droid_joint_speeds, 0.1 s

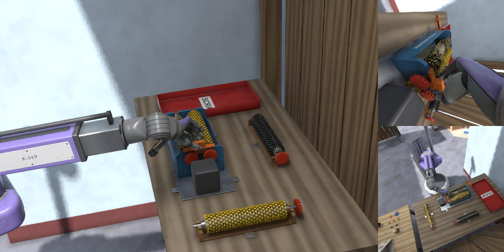R joints 33 97 103 48 -68 -122, 699 -257 124, 64 -26 -72, 38 93 0, 26, tips 15 27 122, 21 68 123, 4 68 122, -12 69 119, -28 70 108. Torso joints 510. Base. Camera -60 -1506 1042, 44 75 -50, 83 -55 -8

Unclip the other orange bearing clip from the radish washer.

[0.00, 0.00, 0.000, 0.00, 0.00, 0.00, 0.72, -0.001, 0.009, 0.000, 0.000, 0.010, 0.000, 0.000, -0.010, 0.000, 0.000, -0.011, 0.000, 0.000, -0.022, 0.000, 0.000, 0.000, 0.000, 0.00]
